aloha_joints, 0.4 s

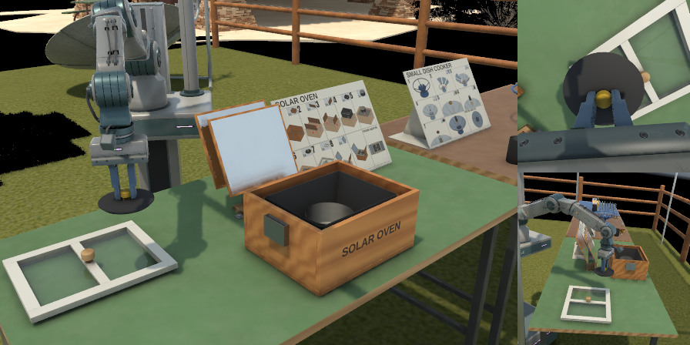R joints 2 61 12 52 -12 68 5, 745 37 202, 0 0 -100, 6 -100 0, 21. Torso joints 598. Base. Camera 1750 244 656, -92 7 -39, 9 100 -2
[0.037, 1.060, 0.215, 0.911, -0.201, 1.189, 0.086, 0.19, 0.598, 0.000, 0.000, 0.000]

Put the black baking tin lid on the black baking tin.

[0.036, 1.063, 0.214, 0.906, -0.202, 1.191, 0.086, 0.00, 0.598, 0.008, 0.000, 0.033]
